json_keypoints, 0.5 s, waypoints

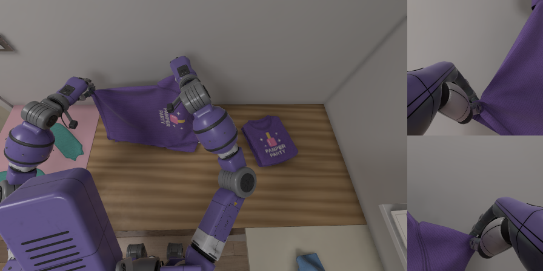R 730 -169 355, 60 0 -80, 74 38 55, 0, tips 15 48 121, 20 60 126, 4 57 125, -12 52 122. L 723 191 262, 56 -1 -83, -75 42 -51, 0, tips 16 -47 121, 17 -59 125, 4 -54 124, -12 -52 122. Base. Camera 195 -225 903, 46 -3 -89, -2 -100 3
{"right": {"points": [658.3, -169.0, 450.8, 722.5, -172.7, 349.0, 737.3, -165.0, 360.0], "thumb": [15.2, 47.5, 121.0], "index": [20.5, 59.6, 126.1], "middle": [4.4, 56.8, 125.2], "ring": [-12.1, 51.5, 121.9]}, "left": {"points": [655.2, 192.4, 361.0, 715.2, 195.6, 256.6, 730.3, 187.3, 266.9], "thumb": [16.0, -46.8, 120.8], "index": [16.6, -59.0, 125.4], "middle": [4.5, -53.7, 124.1], "ring": [-12.3, -52.0, 121.7]}, "base": [0.0, 0.0, 0.000]}

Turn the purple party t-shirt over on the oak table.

{"right": {"points": [643.4, -168.5, 490.8, 720.7, -172.0, 398.6, 734.1, -165.2, 411.8], "thumb": [19.4, 70.0, 108.9], "index": [19.7, 36.7, 116.1], "middle": [4.9, 46.7, 120.2], "ring": [-12.1, 51.9, 121.9]}, "left": {"points": [649.9, 192.3, 399.1, 722.7, 195.4, 303.2, 736.5, 187.8, 315.5], "thumb": [19.6, -68.8, 108.8], "index": [19.5, -37.8, 116.4], "middle": [4.7, -47.7, 121.0], "ring": [-12.4, -52.4, 121.7]}, "base": [-0.1, 0.0, 0.000]}
